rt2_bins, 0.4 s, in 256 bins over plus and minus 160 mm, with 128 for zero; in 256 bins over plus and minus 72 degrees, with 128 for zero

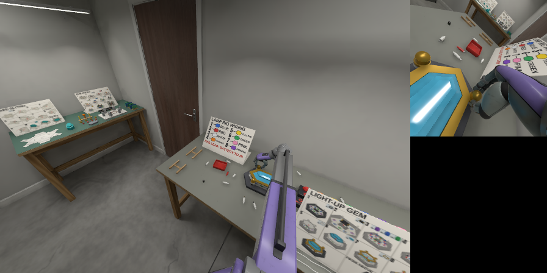R 649 -389 938, 0 0 -100, 70 71 0, 20, tips 15 28 122, 23 64 123, 7 64 123, -9 31 78, -18 32 69. Base. Camera 43 150 1703, 80 -17 -57, -21 -98 0

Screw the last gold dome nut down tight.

0 128 128 128 129 128 50 247 129 133 126 127 125 127 128 124 126 128 127 125 129 127 124 128 128 128
